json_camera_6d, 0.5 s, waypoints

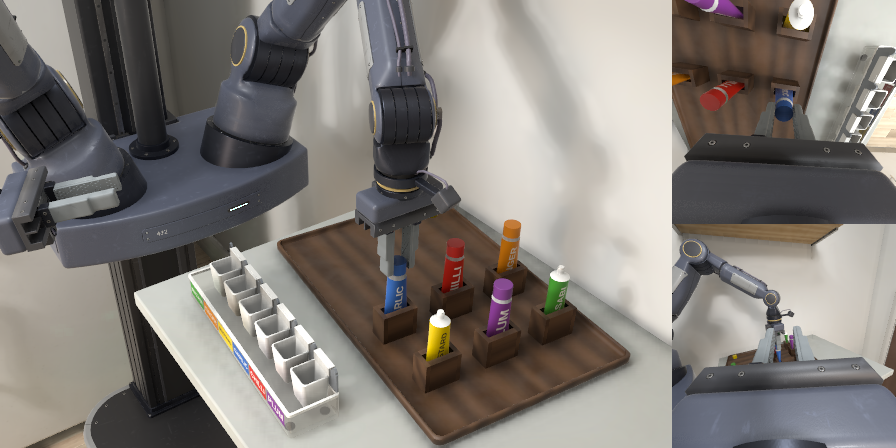R -263 -38 907, 97 -22 3, 15 54 -83, 26. L 85 53 1093, 1 83 55, -85 30 -43, 25. Base. Camera 782, -2 -83 -55
{"right": {"position": [-0.263, -0.038, 0.907], "rotation": [-0.167, -0.810, -0.562, 0.149, 0.542, -0.827], "gripper": 0.026}, "left": {"position": [0.085, 0.053, 1.093], "rotation": [0.522, 0.464, -0.716, -0.853, 0.298, -0.428], "gripper": 0.025}, "base": [0.000, 0.000, 0.000]}

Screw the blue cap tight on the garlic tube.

{"right": {"position": [-0.263, -0.038, 0.908], "rotation": [-0.166, -0.810, -0.562, 0.149, 0.543, -0.826], "gripper": 0.026}, "left": {"position": [0.085, 0.052, 1.092], "rotation": [0.555, 0.453, -0.697, -0.832, 0.317, -0.456], "gripper": 0.040}, "base": [0.000, 0.000, 0.000]}
